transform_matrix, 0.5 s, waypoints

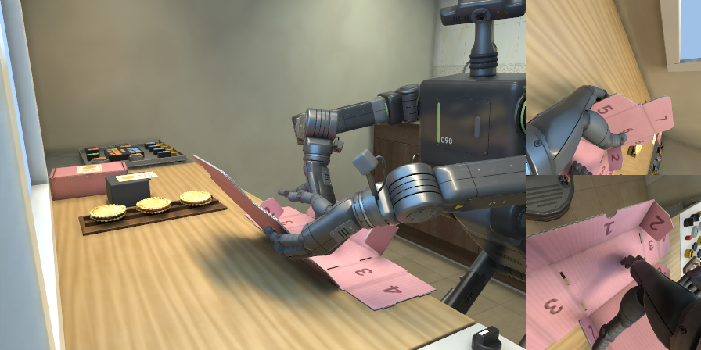R 559 -42 886, 48 -38 -79, -20 83 -52, 96, tips 15 -36 107, 19 130 107, 4 130 108, -12 131 104, -31 124 84. L 697 124 976, 20 -98 0, -69 -14 71, 57, tips 15 -11 124, 21 -83 125, 4 -83 125, -12 -84 122, -28 -87 109. Base. Camera 1045 719 1223, -45 -86 -24, -88 47 -3
right matrix: -0.855 -0.200 0.479 0.559 -0.408 0.829 -0.382 -0.042 -0.321 -0.522 -0.790 0.886; gripper: 0.096; thumb: 0.015 -0.036 0.107; index: 0.019 0.130 0.107; middle: 0.004 0.130 0.108; ring: -0.012 0.131 0.104; little: -0.031 0.124 0.084
left matrix: 0.697 -0.689 0.199 0.697 0.144 -0.138 -0.980 0.124 0.703 0.711 0.003 0.976; gripper: 0.057; thumb: 0.015 -0.011 0.124; index: 0.021 -0.083 0.125; middle: 0.004 -0.083 0.125; ring: -0.012 -0.084 0.122; little: -0.028 -0.087 0.109
base: 0.000 0.000 0.000

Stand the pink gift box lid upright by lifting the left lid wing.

right matrix: -0.852 -0.205 0.483 0.558 -0.425 0.809 -0.406 -0.048 -0.307 -0.551 -0.776 0.873; thumb: 0.015 -0.036 0.106; index: 0.033 0.125 0.110; ring: -0.012 0.130 0.104; little: -0.031 0.125 0.084
left matrix: 0.283 -0.959 0.030 0.628 -0.162 -0.079 -0.984 0.124 0.945 0.274 -0.178 0.999; gripper: 0.058; index: 0.021 -0.082 0.125; middle: 0.004 -0.082 0.125; little: -0.028 -0.086 0.109
